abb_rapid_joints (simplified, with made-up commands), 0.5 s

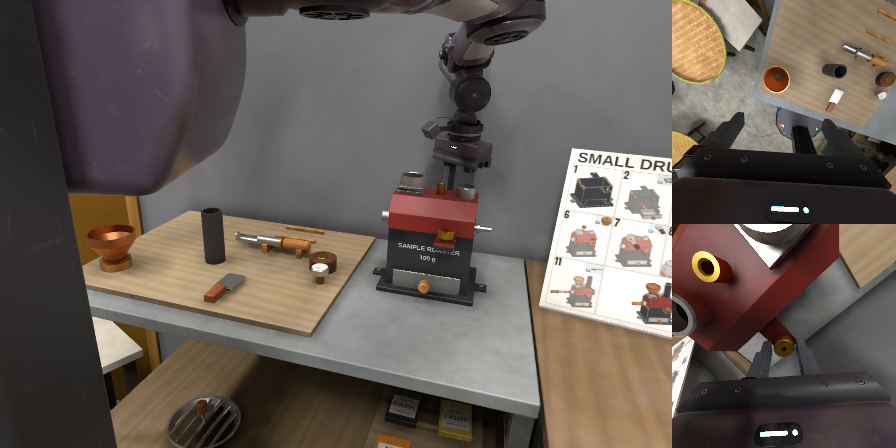R joints 86 43 -104 44 -76 10 144, 590 -445 150, 1 1 -100, 78 62 1, 34. L joints 138 40 -129 109 -73 31 152, 462 211 352, 0 0 -100, 0 -100 0, 110. Torso joints 836. Base. Camera -336 -255 439, 93 6 -36, 7 -100 2
T_ROB_R: MoveAbsJ [86.4,42.8,-103.7,43.7,-76.0,10.2,144.0], v10, fine, tool0;
T_ROB_R: g_MoveTo 33.9;
T_ROB_L: MoveAbsJ [138.0,39.9,-129.4,109.5,-73.4,31.2,151.7], v10, fine, tool0;
T_ROB_L: g_MoveTo 110.0;
Set_torso [835.6];
Set_base [0.0,0.0,0.0];

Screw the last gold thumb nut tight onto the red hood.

T_ROB_R: MoveAbsJ [89.1,46.0,-108.2,48.8,-74.7,12.5,114.3], v50, fine, tool0;
T_ROB_L: MoveAbsJ [138.3,40.1,-129.3,110.0,-73.5,31.1,152.0], v10, fine, tool0;
Set_base [0.1,0.1,0.1];
